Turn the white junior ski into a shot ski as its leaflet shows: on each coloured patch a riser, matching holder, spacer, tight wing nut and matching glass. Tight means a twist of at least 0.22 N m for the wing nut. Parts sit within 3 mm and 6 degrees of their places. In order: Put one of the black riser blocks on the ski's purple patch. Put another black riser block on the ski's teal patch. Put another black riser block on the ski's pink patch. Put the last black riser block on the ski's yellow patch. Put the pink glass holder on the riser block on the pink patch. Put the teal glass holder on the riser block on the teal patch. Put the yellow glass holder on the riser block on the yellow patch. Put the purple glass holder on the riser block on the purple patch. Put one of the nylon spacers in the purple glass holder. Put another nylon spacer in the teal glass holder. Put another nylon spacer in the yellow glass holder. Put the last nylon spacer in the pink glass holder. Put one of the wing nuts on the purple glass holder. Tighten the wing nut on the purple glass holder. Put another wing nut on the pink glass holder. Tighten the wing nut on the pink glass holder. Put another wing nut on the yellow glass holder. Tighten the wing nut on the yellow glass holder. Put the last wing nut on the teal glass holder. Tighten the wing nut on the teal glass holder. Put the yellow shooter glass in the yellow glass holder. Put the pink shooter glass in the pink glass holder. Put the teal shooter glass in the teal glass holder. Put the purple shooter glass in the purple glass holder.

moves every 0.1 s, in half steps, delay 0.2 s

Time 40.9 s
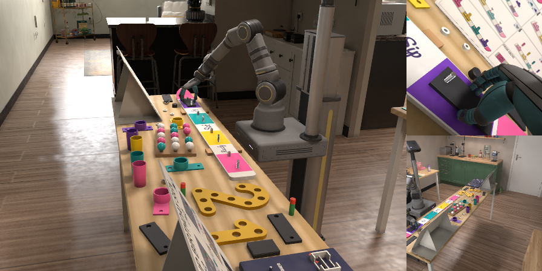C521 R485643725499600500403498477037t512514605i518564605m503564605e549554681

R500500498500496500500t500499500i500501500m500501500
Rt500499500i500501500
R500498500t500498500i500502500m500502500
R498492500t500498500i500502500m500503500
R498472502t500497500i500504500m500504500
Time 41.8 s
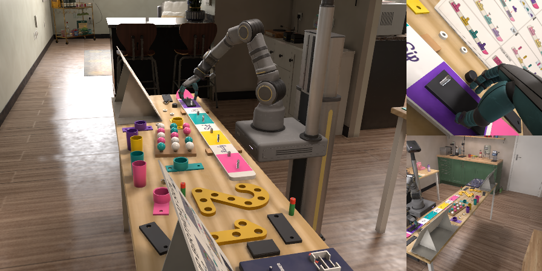C521 R485638725498600500403498475047t512509605i518569605m503569605e550553680

R407452582
R396480592500506500500
R392500595
R400520588
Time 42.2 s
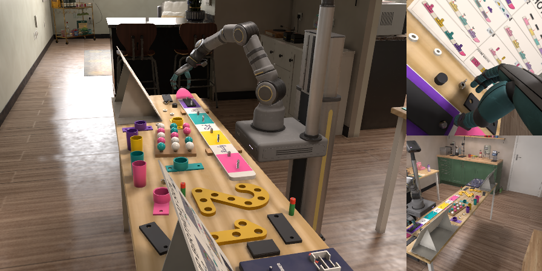C521 R474627736499600499403499477052t512507605i518572605m503572605e545556684

R415534576502504502500
R440546553
R463550532
R483538515
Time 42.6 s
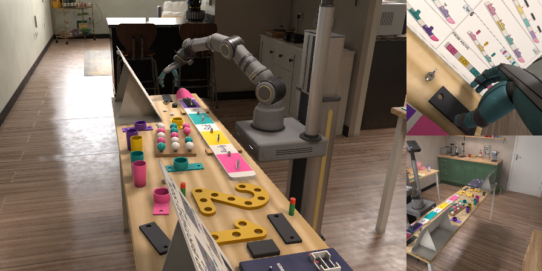C521 R458630750500600499402499479052t512507605i518572605m503572605e533573696

R492522506
hold
hold
hold
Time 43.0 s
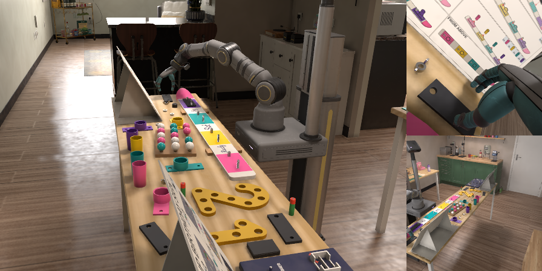C521 R455636753499600500402499480052t512507605i518572605m503572605e530581701

hold
hold
hold
R502498500
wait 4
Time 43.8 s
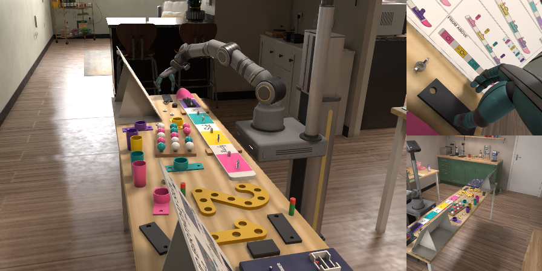C521 R455636753498600500402498480052t512507605i518572605m503572605e530581701

R500514500
R500530500
R500544500
R500548500
R500542500
